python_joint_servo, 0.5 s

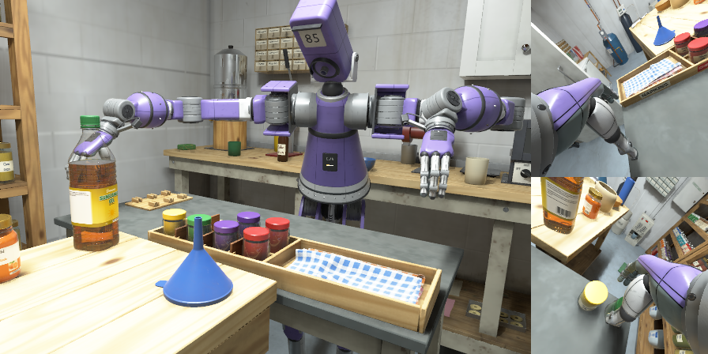R joints 102 82 -75 70 85 -53 5, 519 -602 116, 0 1 -100, 96 -28 0, 69, tips 15 5 125, 21 89 125, 4 89 126, -13 90 121. L joints 119 78 -88 126 62 -63 49, 492 268 162, 9 -1 -100, -99 11 -9, 96, tips 15 12 123, 21 -106 124, 4 -106 125, -12 -107 121. Torso joints 415. Base. Camera 1385 151 333, -94 -27 -18, -28 96 3
right.servo_j([1.783, 1.429, -1.304, 1.219, 1.484, -0.920, 0.093])
right.gripper.move(0.069)
right.move_thumb(0.015, 0.005, 0.125)
right.move_index(0.021, 0.089, 0.125)
right.move_middle(0.004, 0.089, 0.126)
right.move_ring(-0.013, 0.090, 0.121)
left.servo_j([2.081, 1.364, -1.532, 2.208, 1.087, -1.096, 0.849])
left.gripper.move(0.096)
left.move_thumb(0.015, 0.012, 0.123)
left.move_index(0.021, -0.106, 0.124)
left.move_middle(0.004, -0.106, 0.125)
left.move_ring(-0.012, -0.107, 0.121)
torso.move(0.415)
base.move(0.000, 0.000, 0.000)

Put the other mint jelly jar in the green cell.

right.servo_j([1.784, 1.373, -1.406, 0.982, 1.667, -0.822, -0.142])
left.servo_j([2.082, 1.364, -1.532, 2.208, 1.088, -1.097, 0.848])
left.move_middle(0.004, -0.107, 0.125)
